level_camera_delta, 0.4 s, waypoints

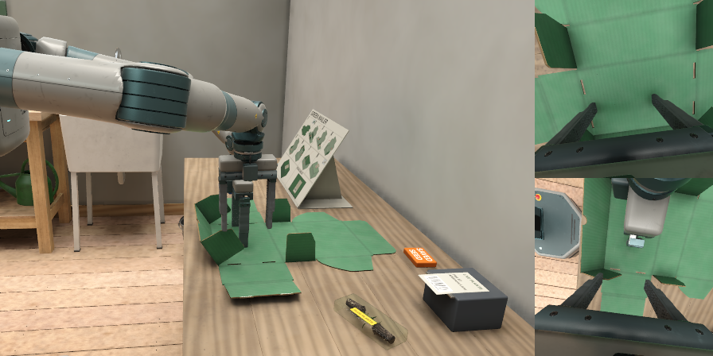R -29 433 1006, 2 100 1, 98 -2 20, 96. L -53 528 1165, 0 100 0, 20 0 -98, 127. Base. Camera 542, 1 30 95, 100 -5 0

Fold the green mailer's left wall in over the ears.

R537512507499500502499 L499517501498501500501 B500500500
